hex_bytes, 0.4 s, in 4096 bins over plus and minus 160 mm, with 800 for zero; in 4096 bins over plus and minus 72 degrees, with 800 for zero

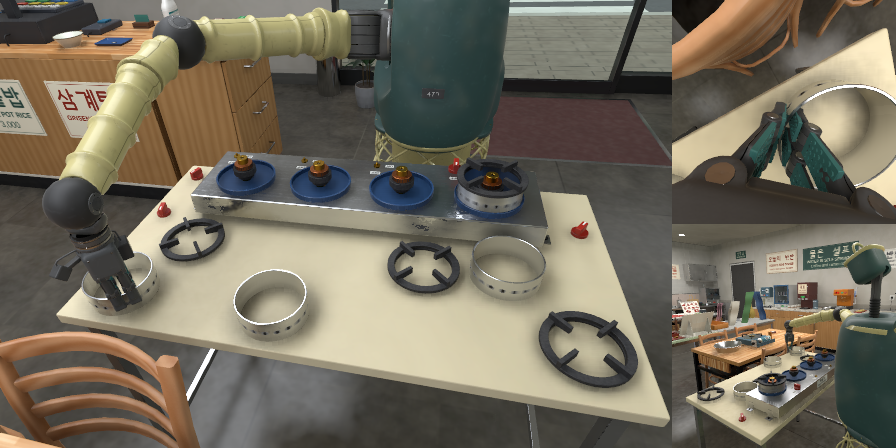R -459 623 580, 0 100 1, -53 0 85, 7. Base. Camera 665, -4 62 78, 100 6 0

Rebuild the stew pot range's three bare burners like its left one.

74D84F635800800800FFF800800800
